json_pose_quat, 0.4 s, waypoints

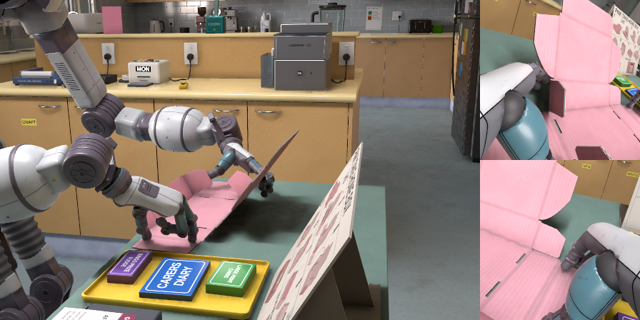R 513 -232 803, 2 42 -91, 100 -4 0, 54, tips 22 7 153, 21 108 155, 8 54 93. L 590 82 806, -32 -78 -54, -92 38 0, 119, tips 22 45 130, 29 -160 130, 6 -160 132. Base. Camera 820 -1329 1269, -13 96 -26, 99 13 -2
{"right": {"position": [0.513, -0.232, 0.803], "rotation": [0.150, -0.703, -0.677, -0.156], "gripper": 0.054, "thumb": [0.022, 0.007, 0.153], "index": [0.021, 0.108, 0.155], "middle": [0.008, 0.054, 0.093]}, "left": {"position": [0.590, 0.082, 0.806], "rotation": [0.398, 0.487, -0.730, 0.268], "gripper": 0.119, "thumb": [0.022, 0.045, 0.130], "index": [0.029, -0.160, 0.130], "middle": [0.006, -0.160, 0.132]}, "base": [0.000, 0.000, 0.000]}

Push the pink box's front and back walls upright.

{"right": {"position": [0.514, -0.231, 0.786], "rotation": [0.146, -0.703, -0.678, -0.159], "gripper": 0.038, "thumb": [0.016, 0.020, 0.153], "index": [0.020, 0.105, 0.154]}, "left": {"position": [0.564, 0.070, 0.803], "rotation": [0.392, 0.501, -0.721, 0.275], "middle": [0.006, -0.160, 0.131]}}
